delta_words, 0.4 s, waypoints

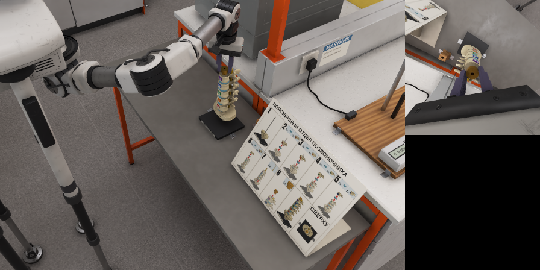R 83 888 1096, 1 100 0, -97 0 24, 27. Base. Camera 1171, 0 75 66, 100 -1 0

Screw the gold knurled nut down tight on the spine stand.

R right 0 ccw 3 open 15 B500500500
